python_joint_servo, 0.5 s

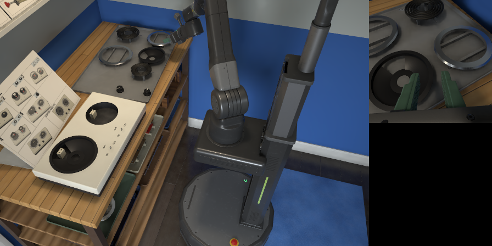R joints 57 43 83 81 28 79, 492 -486 118, 74 -32 -59, -39 -92 1, 30. Torso joints 487. Base. Camera 3 861 1016, 19 -65 -74, -96 -28 0
arm.servo_j([1.001, 0.750, 1.444, 1.408, 0.480, 1.378])
arm.gripper.move(0.030)
torso.move(0.487)
base.move(0.000, 0.000, 0.000)

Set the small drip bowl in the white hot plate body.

arm.servo_j([0.989, 0.814, 1.402, 1.466, 0.471, 1.329])
